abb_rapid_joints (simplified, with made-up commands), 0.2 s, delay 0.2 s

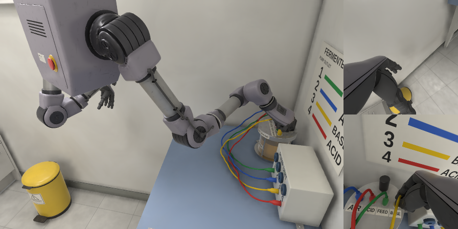R joints 19 16 82 -16 -74 80, 578 -477 179, 31 7 -95, 26 -96 2, 0, tips 15 39 125, 21 51 125, 5 57 126, -12 41 60, -27 39 55. L joints -24 -3 136 -19 -105 16, 213 305 153, -47 -2 -88, -78 -47 42, 96, tips 15 12 123, 26 -105 124, 5 -106 125, -16 -106 122, -40 -102 103. Torso joints 574. Base. Camera -289 -712 713, 61 62 -50, 70 -72 -4
T_ROB_R: MoveAbsJ [18.5,16.1,82.3,-16.3,-74.0,80.2], v10, fine, tool0;
T_ROB_R: g_MoveTo 0.0;
T_ROB_R: Set_thumb [15.4,38.8,124.6];
T_ROB_R: Set_index [20.7,50.5,125.2];
T_ROB_R: Set_middle [5.0,56.8,126.2];
T_ROB_R: Set_ring [-11.5,41.0,60.4];
T_ROB_R: Set_little [-27.3,38.6,55.0];
T_ROB_L: MoveAbsJ [-24.2,-3.4,136.0,-19.3,-105.2,16.4], v10, fine, tool0;
T_ROB_L: g_MoveTo 96.0;
T_ROB_L: Set_thumb [15.0,12.0,123.1];
T_ROB_L: Set_index [25.9,-105.4,124.4];
T_ROB_L: Set_middle [5.0,-106.2,125.3];
T_ROB_L: Set_ring [-16.1,-106.3,121.7];
T_ROB_L: Set_little [-39.7,-102.0,103.2];
Set_torso [573.7];
Set_base [0.0,0.0,0.0];

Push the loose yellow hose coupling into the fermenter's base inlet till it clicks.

T_ROB_R: MoveAbsJ [16.9,14.9,81.4,-16.8,-72.9,81.0], v80, fine, tool0;
T_ROB_R: Set_thumb [17.0,58.3,117.6];
T_ROB_R: Set_index [19.7,41.9,121.4];
T_ROB_R: Set_middle [5.0,44.8,121.6];
T_ROB_R: Set_ring [-11.5,41.6,59.5];
T_ROB_R: Set_little [-27.2,39.1,54.6];
T_ROB_L: MoveAbsJ [-24.8,-2.4,136.7,-18.5,-105.6,17.0], v20, fine, tool0;
Set_torso [572.5];
Set_base [-0.1,0.0,0.0];
